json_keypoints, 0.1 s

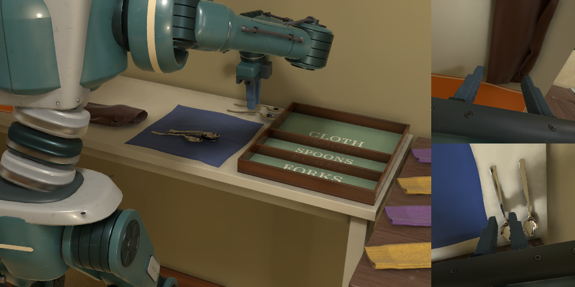R 520 -317 43, 7 -4 -100, 96 -25 8, 19. L 473 153 67, -1 0 -100, -98 21 1, 60. Base. Camera -992 -493 719, 87 16 -46, 18 -98 1
{"right": {"points": [510.6, -312.6, 162.5, 500.9, -312.0, 41.4, 538.3, -321.8, 44.5]}, "left": {"points": [473.6, 152.7, 187.2, 433.6, 161.0, 67.5, 511.6, 144.3, 66.8]}, "base": [0.0, 0.0, 0.000]}

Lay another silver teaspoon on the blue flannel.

{"right": {"points": [511.6, -312.7, 159.5, 502.3, -312.3, 38.3, 539.6, -322.1, 41.6]}, "left": {"points": [473.5, 152.6, 187.0, 433.4, 160.9, 67.3, 511.4, 144.2, 66.7]}}
